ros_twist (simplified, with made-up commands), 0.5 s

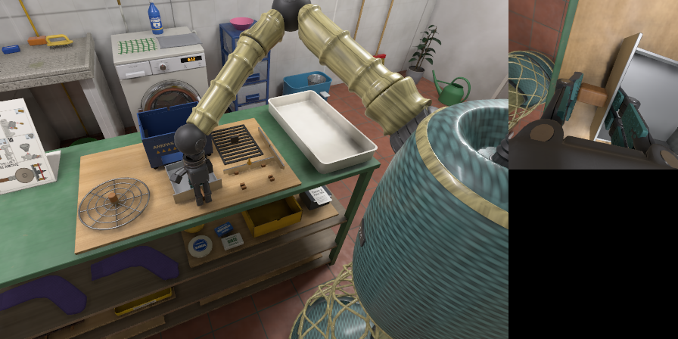R 667 -169 40, 0 0 -100, 64 -77 0, 44. Base. Camera 360 395 748, 16 -70 -69, -98 -22 1

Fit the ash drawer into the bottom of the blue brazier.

twist: {linear: {x: 0.007, y: 0.004, z: 0.042}, angular: {x: 0.00, y: 0.00, z: -0.02}}
gripper: {position: 0.034}
cmd_vel: {linear: {x: 0.000, y: 0.000}, angular: {z: 0.000}}
